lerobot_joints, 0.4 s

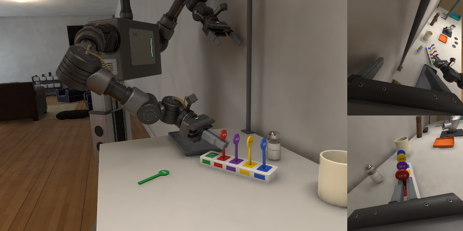R joints 64 57 -106 100 25 -57 -93, 652 -433 67, 89 -25 -38, -27 -96 0, 9. L joints 144 2 -131 115 -27 -14 -6, 566 -26 359, 66 -38 -65, -48 -87 2, 110. Torso joints 770. Camera 849 -1117 315, -44 87 -22, 90 44 -5
{"right_j1.pos": 64.3, "right_j2.pos": 57.3, "right_j3.pos": -106.2, "right_j4.pos": 100.2, "right_j5.pos": 25.1, "right_j6.pos": -56.6, "right_j7.pos": -92.8, "right_grip.pos": 8, "left_j1.pos": 143.7, "left_j2.pos": 1.6, "left_j3.pos": -131.3, "left_j4.pos": 114.9, "left_j5.pos": -27.0, "left_j6.pos": -13.8, "left_j7.pos": -6.1, "left_grip.pos": 100, "t1.pos": 769.5}

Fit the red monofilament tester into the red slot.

{"right_j1.pos": 63.7, "right_j2.pos": 56.7, "right_j3.pos": -106.5, "right_j4.pos": 99.2, "right_j5.pos": 26.0, "right_j6.pos": -56.1, "right_j7.pos": -92.9, "right_grip.pos": 6, "left_j1.pos": 143.7, "left_j2.pos": 1.5, "left_j3.pos": -131.3, "left_j4.pos": 114.8, "left_j5.pos": -27.0, "left_j6.pos": -13.8, "left_j7.pos": -6.1, "left_grip.pos": 100, "t1.pos": 769.5}
